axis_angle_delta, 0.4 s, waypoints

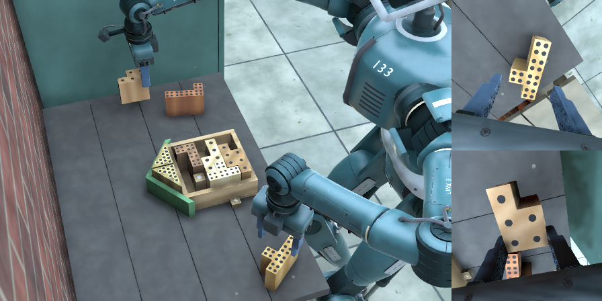R 602 -304 115, 0 0 -100, 14 -99 0, 50. L 365 266 119, 0 -1 -100, -73 68 -1, 67. Base. Camera 588 954 1147, -11 -68 -73, -99 16 0

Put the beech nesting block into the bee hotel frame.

right position: -2.2 2.8 4.5; rotation: 0.00 0.00 1.00 13.3; gripper: 4.0
left position: 0.0 0.0 0.0
base: 0.1 0.0 0.0
